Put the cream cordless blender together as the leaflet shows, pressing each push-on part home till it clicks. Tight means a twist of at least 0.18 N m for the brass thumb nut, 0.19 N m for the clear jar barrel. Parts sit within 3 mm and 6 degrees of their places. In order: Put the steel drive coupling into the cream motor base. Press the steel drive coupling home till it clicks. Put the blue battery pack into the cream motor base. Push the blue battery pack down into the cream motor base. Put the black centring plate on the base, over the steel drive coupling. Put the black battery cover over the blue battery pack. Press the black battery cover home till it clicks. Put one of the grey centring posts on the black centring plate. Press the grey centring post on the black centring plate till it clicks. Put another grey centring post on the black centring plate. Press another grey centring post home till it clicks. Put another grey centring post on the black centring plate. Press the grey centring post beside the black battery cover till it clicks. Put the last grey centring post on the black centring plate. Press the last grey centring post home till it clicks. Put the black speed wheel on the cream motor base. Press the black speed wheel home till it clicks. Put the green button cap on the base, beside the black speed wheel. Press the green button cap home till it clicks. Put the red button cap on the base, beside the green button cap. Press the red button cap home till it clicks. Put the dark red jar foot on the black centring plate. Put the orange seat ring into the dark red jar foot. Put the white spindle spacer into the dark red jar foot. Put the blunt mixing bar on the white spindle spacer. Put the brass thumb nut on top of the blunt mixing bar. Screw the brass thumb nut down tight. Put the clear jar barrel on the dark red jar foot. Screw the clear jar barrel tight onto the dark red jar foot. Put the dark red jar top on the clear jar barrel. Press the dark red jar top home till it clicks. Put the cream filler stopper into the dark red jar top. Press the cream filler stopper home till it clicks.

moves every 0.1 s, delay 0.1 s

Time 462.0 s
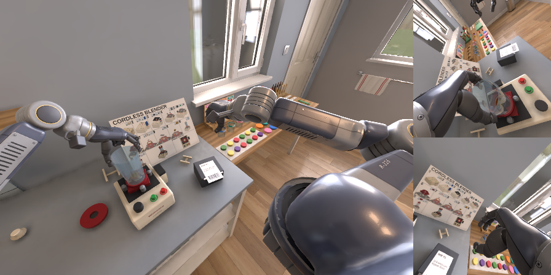C539 R507578368483594529456467584038t515520624i524574626m506574625r490540566l478539560e602551309 L426595343500600500432500427085t517503625i523402625m505403625r490460558l479460552e391567254 E467539

L501499496500509500500t494488501m503506501r500498499l500499499
L502499496500506500500
L501499498500498500500
hold
L499499498
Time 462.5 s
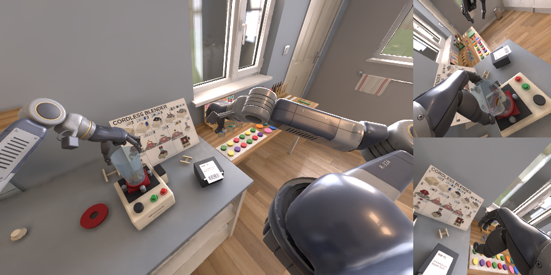C539 R507579368483594529456467584038t515520624i524574626m506574625r490540566l478539560e603551308 L426596343500600500425500434086t514503625i523401625m507402626r490458556l478458551e392567255 E467539

Lt498487501i501506501m500507500r500499500
hold
L500499498500504500500
L500499498500510500500
L501500498499514500500t498488501m500507500
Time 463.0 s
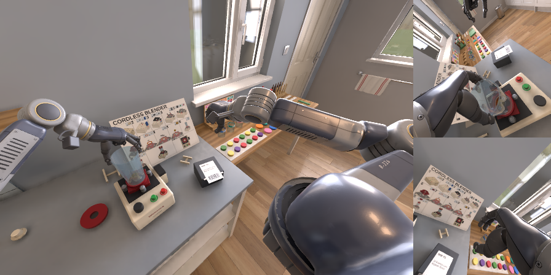C539 R507579368483594529456467584038t515520624i524574626m506574625r490540566l478539560e602551308 L426596343500600501424501434086t514503625i524401625m507402626r490457556l478458551e392567256 E467539

L501500498499516500500
L500499498500515500500
L500499499501511500500t491488500
L500500499500508500500
L499499498500497500500t487488500m502507500
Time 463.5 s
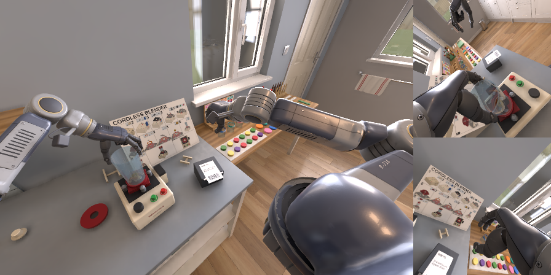C539 R507579368483594529456467584038t515520624i524574626m506574625r490540566l478539560e602551309 L426596343501600500411501454085t521503625i524402625m505402625r490457556l478458551e396566261 E467539

L499499498500495500500
hold
Lt497488501
hold
Lt499494501i499503501m501504500
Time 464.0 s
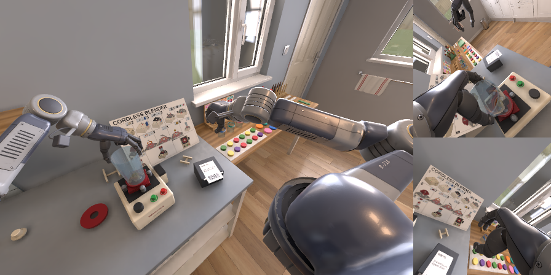C539 R507579368483594529456467584038t515520624i524574626m506574625r490540566l478539560e602551309 L426596343501600500413501451086t513503624i525402625m506402625r490457556l478458551e396566260 E467539

L500500499500500500500t499500500i499500500m499500500
L500500499500499500500t499501500i500499500m500498500
Lt499502500i500497500m500497500
L500499499500494500500t500503500i500496500m500496500
L500499499500486500500t501508499i500494499m500494500r500501502l500501501
L500500498500475500500i499496499r500502504l501503503
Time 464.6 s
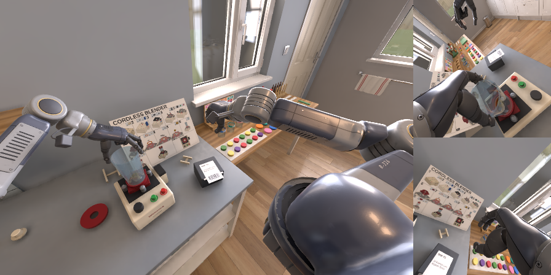C539 R507579368483594529456467584038t515520624i524574626m506574625r490540566l478539560e602551308 L426596343501600500417500444094t513507624i525398625m506398625r490457556l478458551e395567259 E467539

L500500497500464500500t502504499r500501503l501502505e483500478
L500499497500461500500r500501506
L500498498500465500500r500501505l500500502
L500499499500476500500r500501505l500500502e495491493
L500499499500489499500r500500502
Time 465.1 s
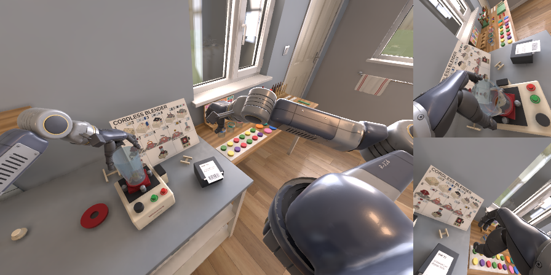C539 R507579368483594529456467584038t515520624i524574626m506574625r490540566l478539560e602551309 L426596343500600500465500406096t515512623i524394624m506394625r490460564l479461556e388566250 E467539

L500499499r500500502l500500502
L500500499500500500500l500500502
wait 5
Ll500500501
hold
hold
hold
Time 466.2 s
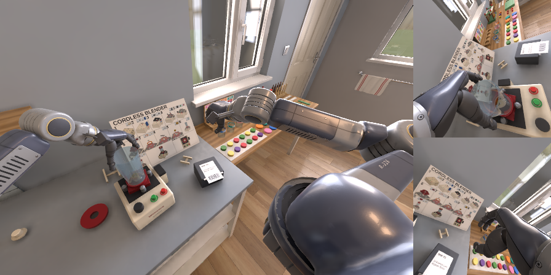C539 R507579368483594529456467584038t515520624i524574626m506574625r490540566l478539560e602551309 L426596343501600500470500405096t515512623i524394624m506394625r490460566l478461560e388564249 E467539

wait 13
L500500498t500489502i499508501m501505500
hold
L500500498i500507501m500505500
Lt500499500i500501500m500505500
Lm500505500
Lm500505500
L500499498500504500500t500494501i500503501m500501500
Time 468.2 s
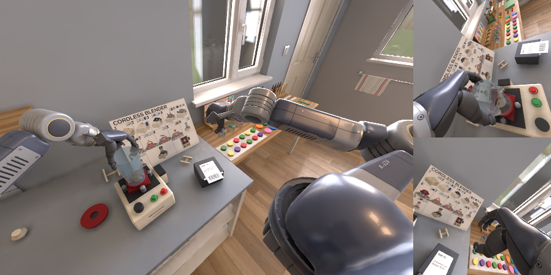C539 R507579368483594529456467584038t515520624i524574626m506574625r490540566l478539560e602551309 L426596343501600500470500405089t515505624i524401625m506401625r490460566l478461560e388564249 E467539

L500499498500509500500t500485502i500506501m500504500r500500497l501500498
L500499498500512500500t500478502i500510502m500508501
L500500498501514500500i500511501m501509500l501499497
L501500498501515500500t495480501i501512502m501510500r500500497l501500497
L500499498500500500500t490481500m502509500
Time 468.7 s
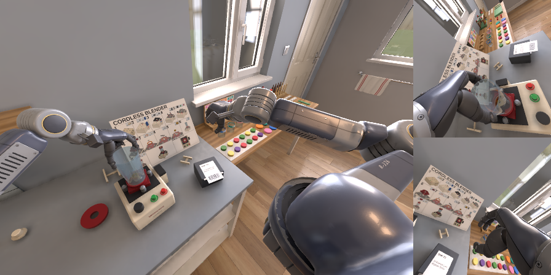C539 R507579368483594529456467584038t515520624i524574626m506574625r490540566l478539560e603551308 L426596343500600500456500410085t521502625i522401625m505402626r491460564l479461558e388566250 E467539

Lt488480500r500500497l500500498
Lr499500497l500500498
hold
Lr500499497l500499498
hold
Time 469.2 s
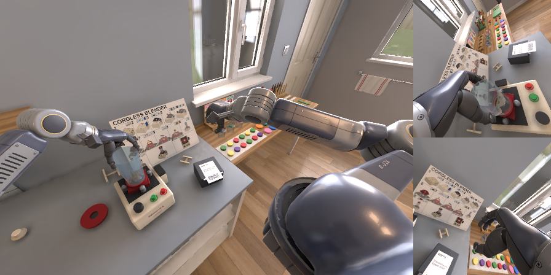C539 R507579368483594529456467584038t515520624i524574626m506574625r490540566l478539560e602551309 L426596343501600500456500410085t517502625i524402626m506402625r490460559l479461554e388567250 E467539

L498500500500503500500
L497500500500506501500t492481500m501510500r499499499l500499498
L497500500500508501500
L498500499500510500500t489481500m502509500r499499499
L498500499500511500500t487480500r500499499
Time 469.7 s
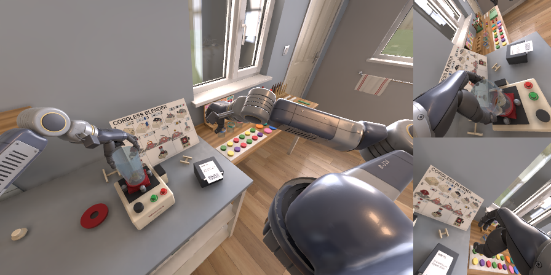C539 R507579368483594529456467584038t515520624i524574626m506574625r490540566l478539560e602551309 L426596344500600500451500413084t520502625i524402626m505403625r490459557l478459551e389567251 E467539

L497500499500512500500
L497500499501511500500t485480500i501510501r500499499
L498499499501511500500
L498499499500508501500
hold
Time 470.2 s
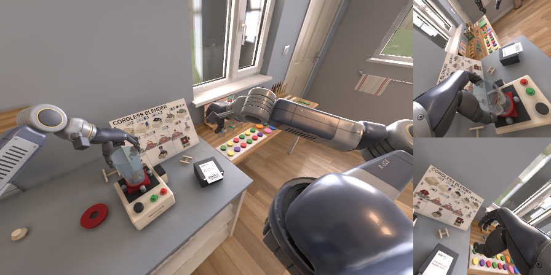C539 R507579368483594529456467584038t515520624i524574626m506574625r490540566l478539560e602551309 L426596343500600500438500422085t520502625i523402625m505402625r490458556l478459551e390568253 E467539

hold
L500499498500503500500
hold
hold
L500499498500499500500t493483500m503508500
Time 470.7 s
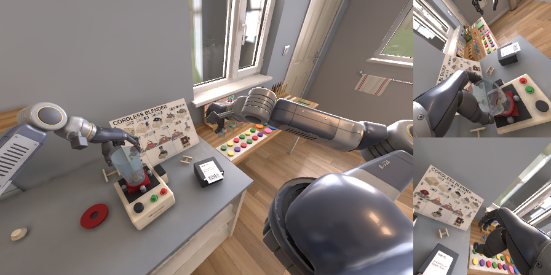C539 R507579368483594529456467584038t515520624i524574626m506574625r490540566l478539560e602551308 L425596344500600500435500424084t513502625i524402625m506403625r490457556l478459551e391568254 E467539

L500499498500495500500t494485500i500509501m503507500e498498497
L500499498500491500500t496486500m502506500e496497494
L500499498500489500500t498487501i499508501
L499499498500489500500t503487501i498507501
L499499498500491500500t506488502m500506500
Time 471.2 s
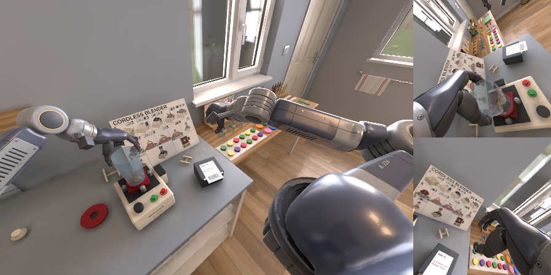C539 R507579368483594529456467584038t515520624i524574626m506574625r490540566l478539560e602551308 L426596343500600500446500416084t507502624i526403625m508402625r490457556l478459551e389567251 E467539

L500499499500494500500t506488502
Lm499505500
hold
L500499498i498506501
Lt503487501i498506501
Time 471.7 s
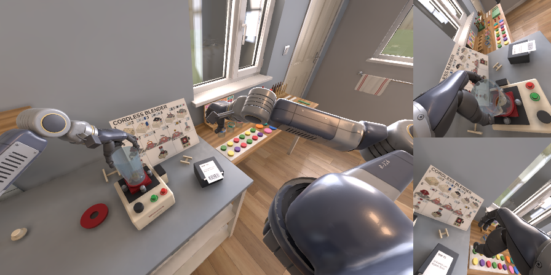C539 R507579368483594529456467584038t515520624i524574626m506574625r490540566l478539560e602551308 L426596344500600500455500411085t513503624i525403625m507403625r490457556l478459551e389567250 E467539

hold
Lt502491501i499505501m500503500
Lt499498500i500502500m500501500
L500500498t499501500i500499500m500499500
L500499498t499503500i500498500m500498500
L500497498t499503500i500497500m500496500
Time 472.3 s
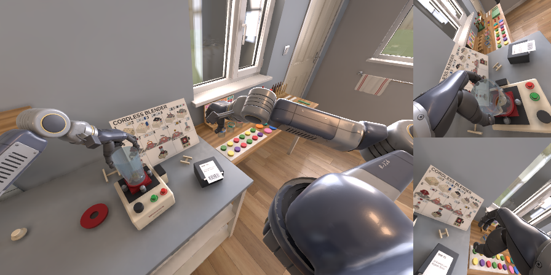C539 R507579368483594529456467584038t515520624i524574626m506574625r490540566l478539560e602551308 L426596343500600500455500411088t514504624i525401625m506401625r490457556l478459551e389567250 E467539

L500494499t499504500i500496500m500496500r500500501
L500491499t501507499i500494499m500493500r500503503l501502503
L500487498i499496499m500495500r500502506l500502505e500490501
L500485498t502503499r500501504l500501504
L499490499i499500500r500500503l500500502
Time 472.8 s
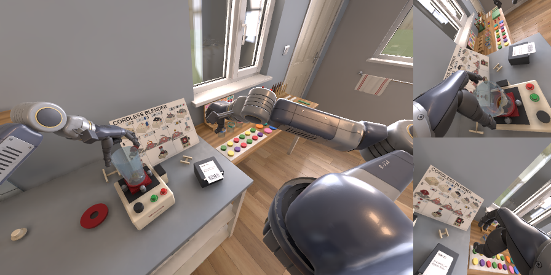C539 R507579368483594529456467584038t515520624i524574626m506574625r490540566l478539560e602551308 L426591343500600500455500411096t514512623i524394624m507394625r490460560l478461554e389564251 E467539

L500496499r500500502l500500503
Lr500500502l500499503
Lr500500502l500500503
Lr500500502
Lr500500502
Lr500500502l501500501
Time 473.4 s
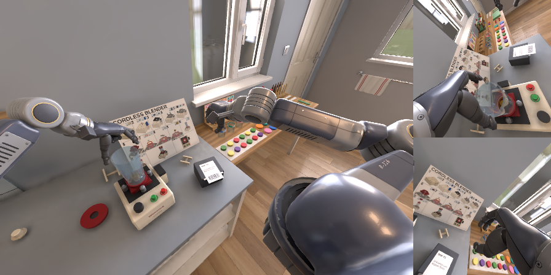C539 R507579368483594529456467584038t515520624i524574626m506574625r490540566l478539560e602551309 L426590344500600500455500411096t515512623i524394624m507394625r490460564l478460559e389563251 E467539

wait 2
E508500
E531500
E564500
E594500
E612500
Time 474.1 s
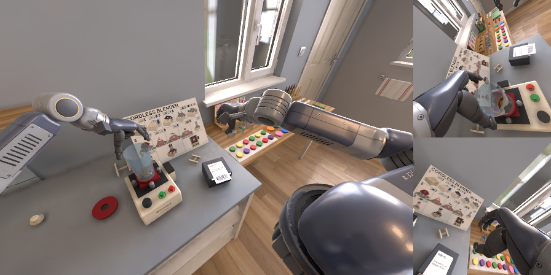C539 R523579367486594530466467588038t515520624i524574626m506574625r490540566l478539560e611551296 L439590352500600500445500417096t515512623i524394624m507394625r490460566l479460560e392563264 E474539

E611500
E592500
E558500
hold
hold
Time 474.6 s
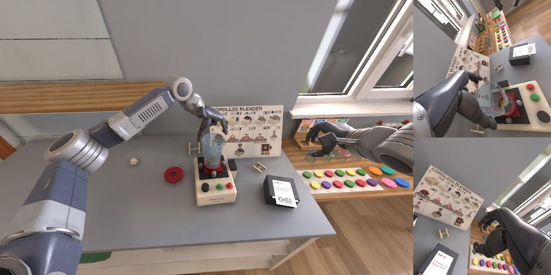C539 R589579338504594533516467593038t515520624i524574626m506574625r490540566l478539560e629551232 L510590367500600500410500456096t515512623i524394624m507394625r490460566l479460560e424563315 E504539

hold
hold
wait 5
L498498499
L492492500
L483487502
